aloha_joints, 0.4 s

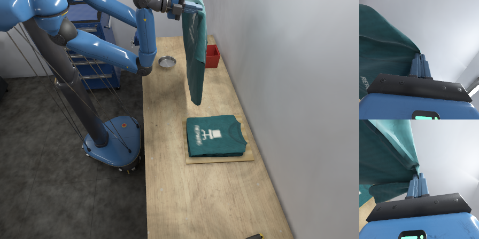R joints 4 54 126 5 -102 90, 650 -237 1592, 98 2 -21, 21 0 98, 3. L joints -7 54 126 -8 -102 -90, 647 180 1591, 98 2 -21, 21 0 98, 2. Torso joints 842. Base. Camera 464 -1059 1991, 9 58 -81, 99 -12 3
[-0.115, 0.939, 2.204, -0.134, -1.785, -1.575, 0.02, 0.073, 0.938, 2.200, 0.092, -1.773, 1.576, 0.03, 0.842, 0.000, 0.000, 0.000]

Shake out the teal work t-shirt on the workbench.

[-0.115, 0.937, 2.207, -0.135, -1.783, -1.575, 0.00, 0.074, 0.938, 2.201, 0.092, -1.772, 1.575, 0.03, 0.842, 0.000, 0.000, -0.001]
